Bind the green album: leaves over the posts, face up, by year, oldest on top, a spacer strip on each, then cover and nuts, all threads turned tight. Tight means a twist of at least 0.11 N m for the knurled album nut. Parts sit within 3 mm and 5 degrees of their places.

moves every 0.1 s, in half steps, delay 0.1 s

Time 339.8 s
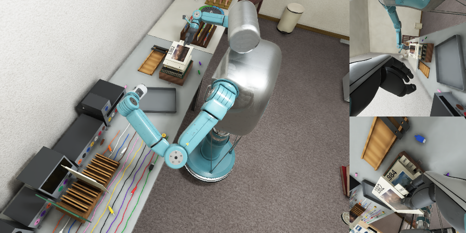C556 R529732553462507408502600507001t515540624i523556625m506556625e611692561 L461703416460573556435521427014t515468624i524438625m506438626e510699330

R495520503496498502500
R498512501
hold
hold
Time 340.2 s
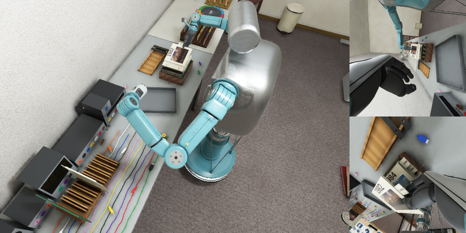C556 R528736553463505407500600505001t515540624i523556625m506556625e608695560 L461703416460573556435521427014t515468624i524438625m506438626e510699330

hold
R498500501
R498502501i499492497m500494497
R498504501
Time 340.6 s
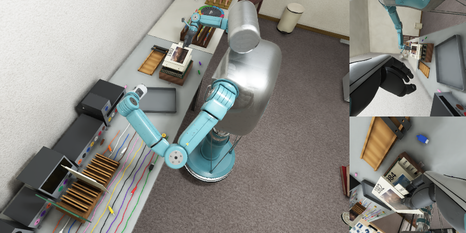C556 R528736553463505407500600505001t515540624i523556625m506556625e608695560 L461703416460573556435521427014t515468624i524438625m506438626e510699330

R498508501
R500510500
R500512500501498502500
R500512500500496500500
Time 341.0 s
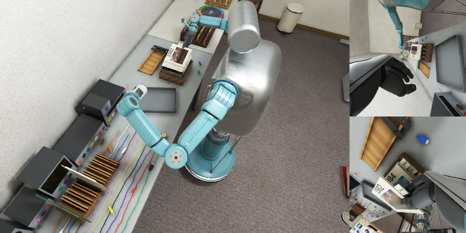C556 R528737553463505407500600505001t515540624i524555625m506556625e608696559 L461703416460573556435521427014t515468624i524438625m506438626e510699330

R500510500
R500510500500502500500
R502510499501508502500
R502508499501504502500
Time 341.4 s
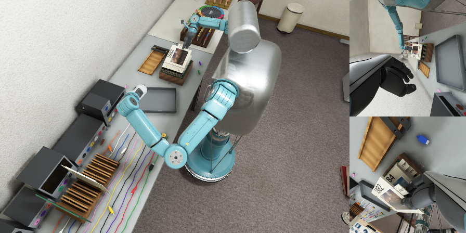C556 R528740553464505407500600505001t515540624i524555625m506556625e607697559 L460703416460573556435521427014t515468624i524438625m506438626e510699330

R500506500500496500500
R498506501
R498504501
R500502500500502500500
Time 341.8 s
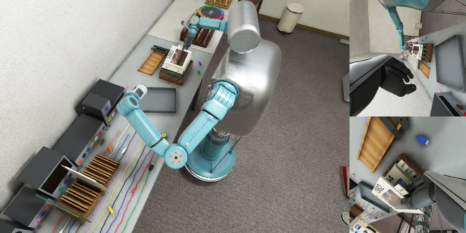C556 R528742553464505407500600506001t515540624i524555625m506556625e606697559 L460703416460573556435521427014t515468624i524438625m506438626e510699330

hold
hold
hold
R500502500506500499500
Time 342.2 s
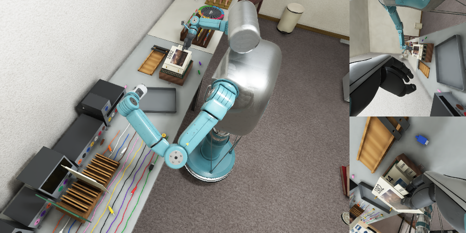C556 R528742553463505407500600506001t515540624i524555625m506556625e607697559 L461703416460573556435521427014t515468624i524438625m506438626e510699330

R500504500515500494500
R500504500524500489500
R500506500532500487500
R499508498535500488500
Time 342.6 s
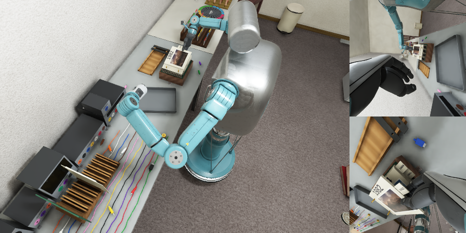C556 R528743553463516408504599516001t515540624i524555625m506556625e608696559 L461703416460573556435521427014t515468624i524438625m506438626e510699330

R499506498535500485500
R500506496535500485500t502516494i498491496
R498506496534500486500
R498506496527500490500
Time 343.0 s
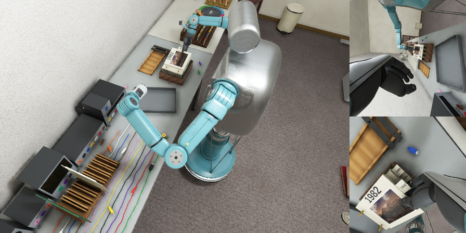C556 R528745553466543416514590540000t515541624i524557625m506557625e610692561 L461703416460573556435521427014t515468624i524438625m506438626e510699331

R499504498520500491500t501510496i498492497m500494497
R499502498512500496500t500503499i499497499m500497499
Rt500499500i500499500m500500499
Rt500499500i500501500m500501500
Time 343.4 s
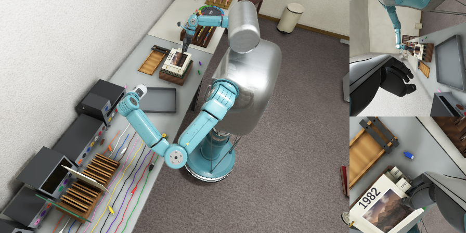C556 R528747553469557424519582553001t515541624i524558625m507557626e609690561 L461703416460573556435521427014t515468624i524438625m506438626e510699330

Rt500498500i500501500m500502500
Rt500498500i500502500m500502500
Rt500497500i500503500m500504500
Rt500497500i500503500m500502500
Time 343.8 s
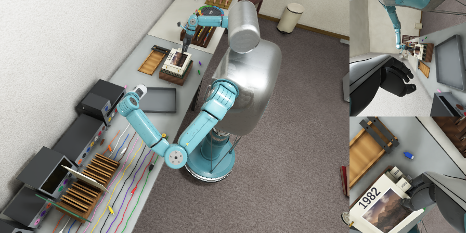C556 R528747553469557424519582554007t515538624i525560626m507560626e609690561 L461703416460573556435521427014t515468624i524438625m506438626e510699330

Ri500503499
Rt500499500
R501500502
R503500505i500499500
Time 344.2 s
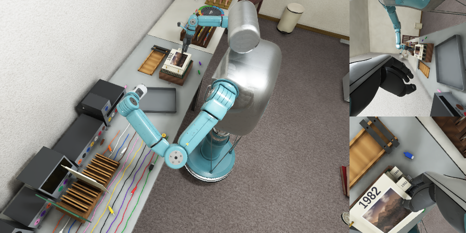C556 R527747553469557424519582554012t515536624i525564625m507562626e609690561 L461703416460573556435521427014t515468624i524438625m506438626e510699330

R504500512
R508500519i500497500m499499499
R511500524
R512500526i500498500
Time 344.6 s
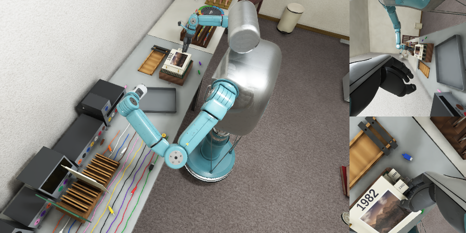C556 R529747556469557424519582554011t515536624i525562625m506562626e610690561 L461703416460573556435521427014t515468624i524438625m506438626e510699330

R510500527
R510500527
R510498527
R510496522t500498500m501500500
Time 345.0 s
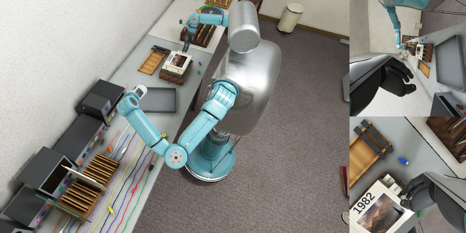C556 R531747561469557424519582554010t515536624i525561625m506561625e611690562 L461703416460573556435521427014t515468624i524438625m506438626e510699330

R508492519i499500500
R503488510t500498500
R500488504
hold
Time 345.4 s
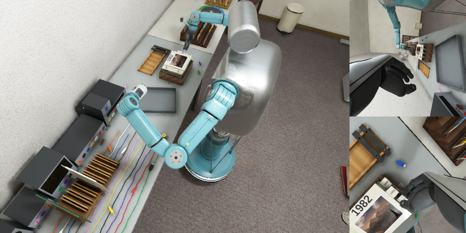C556 R532745565469557424519582554012t515534624i524561625m507561625e611689562 L461703416460573556435521427014t515468624i524438625m506438626e510699330

R500498500
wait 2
R500492500500498500500t500493500i500506500m500506500
R501482502501496502500t500492500i500508500m500507500
R505478504504492503500
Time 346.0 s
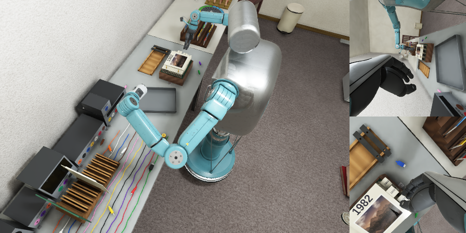C556 R532744565470557424519582554014t515533624i524562625m507562625e611688562 L461703416460573556435521427014t515468624i524438625m506438626e510699330

R506482506507486505500
R507488510509478509500
R509496513511472512500e506490503
R513504516511468512500e510490501
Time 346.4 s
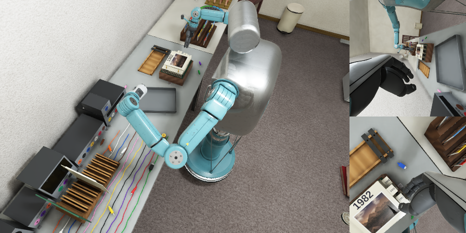C556 R534740566475559423510580559027t514526624i524569625m507568625e612687562 L461703416460573556435521427014t515468624i524438625m506438626e510699330

R513510516514466513500
R513514516514466513500
R512512514514466513500
R512510514515466515500
